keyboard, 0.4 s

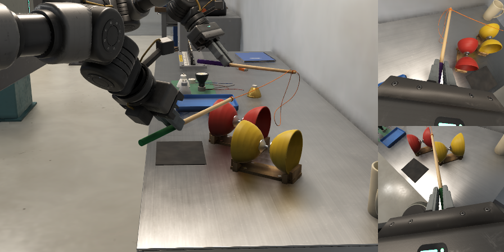R -27 286 896, 45 66 60, 81 0 -59, 10. L 107 273 1419, 61 70 -38, -53 0 -85, 10. Camera 460, 0 31 95, 100 0 0

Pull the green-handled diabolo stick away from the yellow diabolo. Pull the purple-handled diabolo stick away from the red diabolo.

R> d18 s53 e2 x10 L> d46 r3 s20 x10
